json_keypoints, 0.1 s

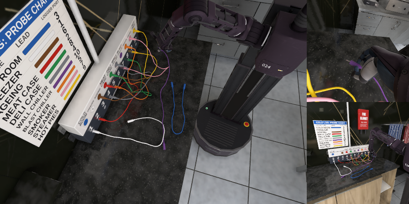R 112 -585 68, 4 -43 -90, -93 31 -19, 2, tips 16 28 90, 16 48 91, 5 37 53, -9 36 47, -18 35 43. Base. Camera 872 -222 903, -43 -25 -87, -46 89 -3
{"arm": {"points": [107.9, -532.8, 176.1, 122.4, -588.2, 70.1, 102.0, -581.3, 66.0], "thumb": [16.2, 28.0, 90.2], "index": [16.3, 47.6, 91.4], "middle": [5.4, 37.4, 52.9], "ring": [-8.9, 35.9, 46.6], "little": [-18.4, 34.9, 42.8]}, "base": [0.0, 0.0, 0.000]}

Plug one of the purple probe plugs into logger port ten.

{"arm": {"points": [98.9, -550.8, 173.5, 124.4, -602.7, 67.9, 105.1, -599.7, 63.7], "thumb": [17.5, 33.3, 88.7], "index": [17.0, 41.8, 87.8], "middle": [5.4, 37.5, 53.0], "ring": [-9.1, 36.2, 46.2], "little": [-17.8, 34.1, 43.0]}, "base": [-0.1, 0.0, 0.000]}
